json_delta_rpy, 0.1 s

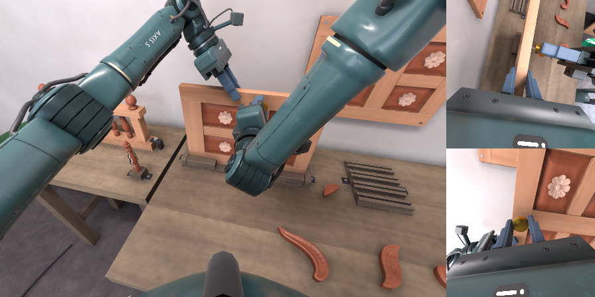R 521 -90 263, 97 -24 0, -8 -35 -93, 31. L 575 -33 274, -13 -56 -82, -97 23 0, 20. Base. Head 0 42. Camera 113 0 500, 74 0 -67, 0 -100 0

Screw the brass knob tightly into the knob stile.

{"right": {"position": {"x": 0.1, "y": 0.4, "z": -1.6}, "grip": 0.00}, "left": {"grip": 0.00}}
